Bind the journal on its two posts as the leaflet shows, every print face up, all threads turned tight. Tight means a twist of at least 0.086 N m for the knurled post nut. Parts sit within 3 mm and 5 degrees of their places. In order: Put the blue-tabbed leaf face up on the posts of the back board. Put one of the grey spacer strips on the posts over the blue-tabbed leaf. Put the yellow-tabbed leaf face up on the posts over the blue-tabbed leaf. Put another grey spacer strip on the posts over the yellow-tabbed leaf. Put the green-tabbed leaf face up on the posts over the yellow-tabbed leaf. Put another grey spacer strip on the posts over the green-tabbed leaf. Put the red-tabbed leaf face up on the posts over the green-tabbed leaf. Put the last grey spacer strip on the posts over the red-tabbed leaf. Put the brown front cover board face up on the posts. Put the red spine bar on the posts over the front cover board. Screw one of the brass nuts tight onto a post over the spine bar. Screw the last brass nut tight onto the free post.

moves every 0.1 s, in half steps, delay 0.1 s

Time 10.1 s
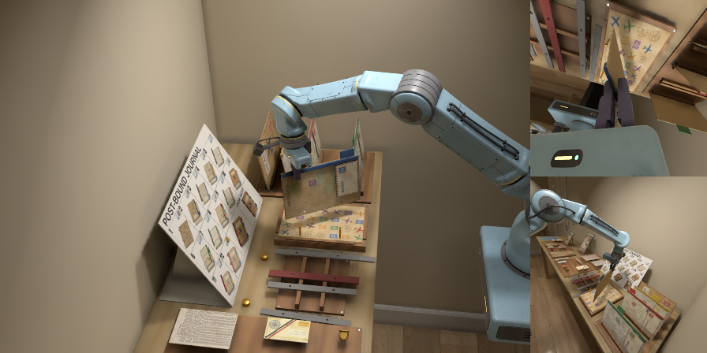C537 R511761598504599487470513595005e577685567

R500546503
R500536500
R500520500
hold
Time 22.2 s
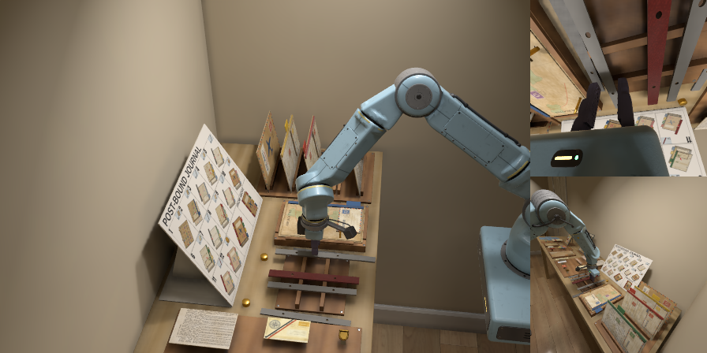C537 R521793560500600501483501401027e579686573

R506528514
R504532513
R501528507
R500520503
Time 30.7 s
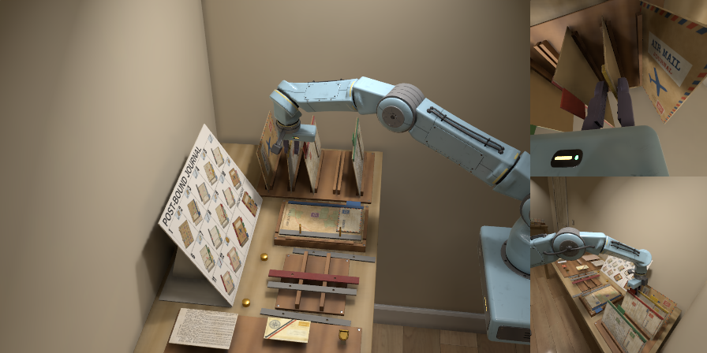C537 R508775647501598518401498516017e576710596

R504500499
hold
R500500500500500500483
hold
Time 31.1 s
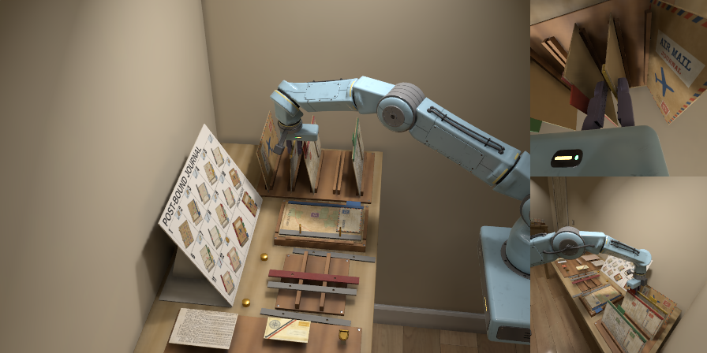C537 R509775647503598518401500516017e576709596

hold
hold
hold
hold
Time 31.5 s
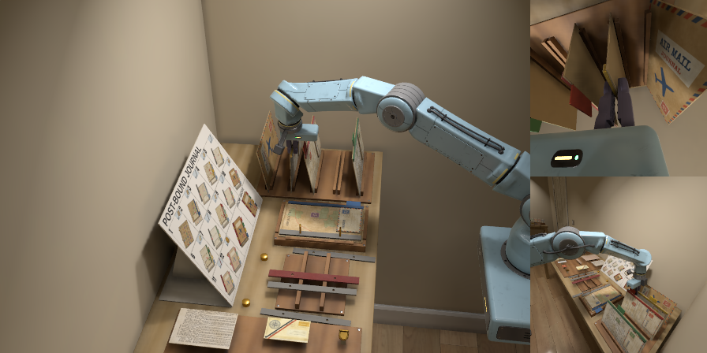C537 R509775647503598518401500516005e576709596

hold
hold
R500486500
R499470499
R497450494
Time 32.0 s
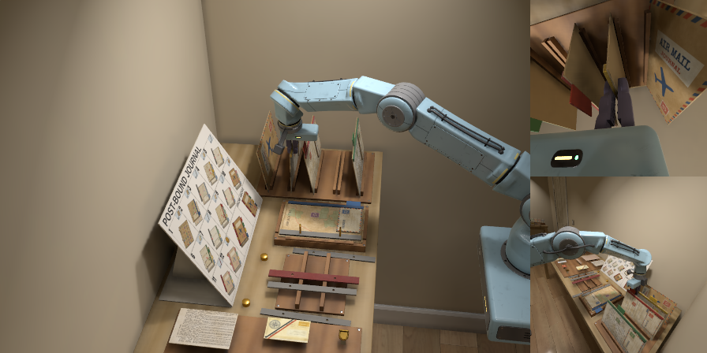C537 R509774647503598517401500516005e576709596

R497442483
R493452450e506456475
R486472415e504448459
R481482392
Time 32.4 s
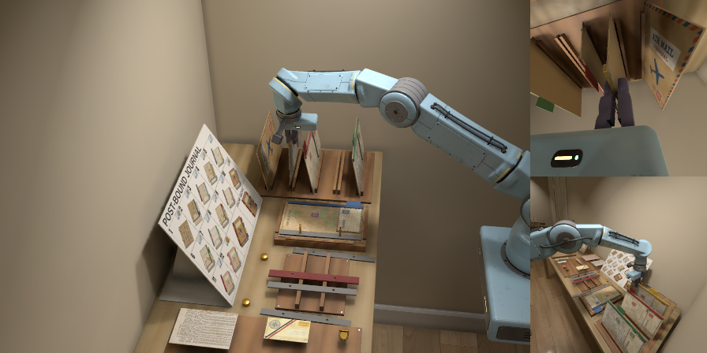C537 R508763642503598517401500516005e577703593

R481488381
R482490377
R481490378
R481490378
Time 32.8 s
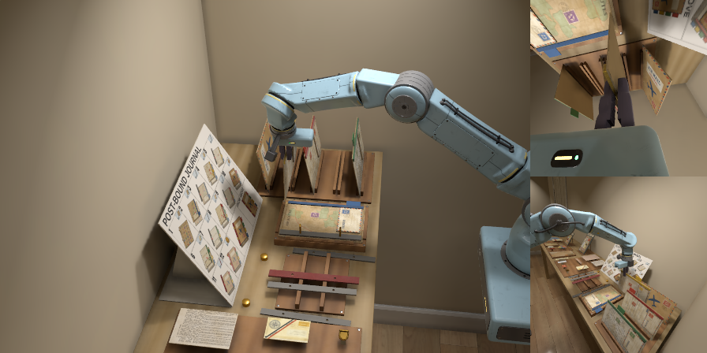C537 R504760616503598518401500516005e576692579

R482490380499502499500
R489492395499512499500
R496494419499526496500
R507496451497548494500e490506479
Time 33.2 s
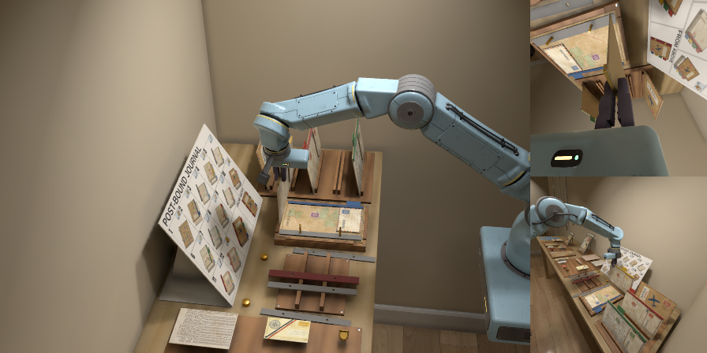C537 R500758589505598517403501523005e574688563

R517500477496566493500
R525502511494574491500
R528504531494576491500
R531506551496576493500
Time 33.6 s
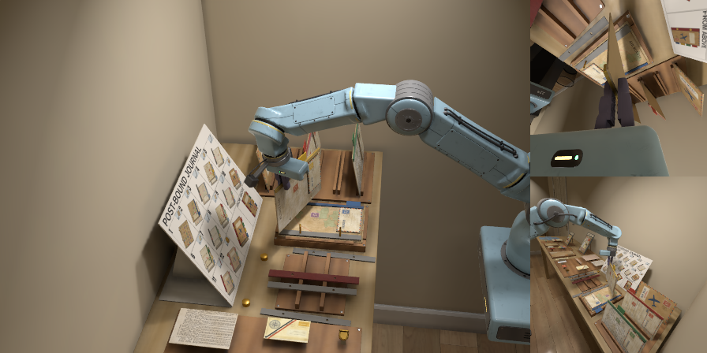C537 R503758585515598510421506561005e573689563

R531508560496574493500
R527518550497560494500
R518530535499542496500
R511540520499524499500
